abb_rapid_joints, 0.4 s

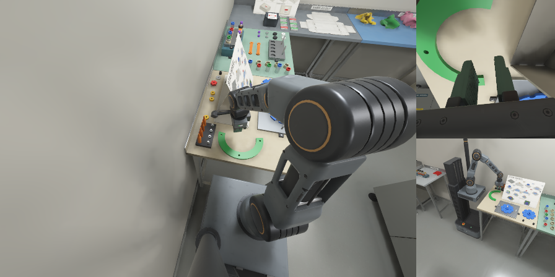R joints -24 11 124 -10 44 -76, 403 127 94, 7 -10 -99, 96 29 4, 25. Torso joints 480. Base. Head 12 60. Camera 5 180 641, 49 10 -87, 21 -98 0
MoveAbsJ [-23.8,11.4,123.8,-10.0,43.8,-75.7], vmax, fine, tool0;
g_MoveTo 25.2;
Set_torso [480.2];
Set_base [0.0,0.0,0.0];
Set_head [12.0,60.1];

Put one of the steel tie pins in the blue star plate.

MoveAbsJ [-33.6,21.2,113.3,-6.1,43.4,-68.6], vmax, fine, tool0;
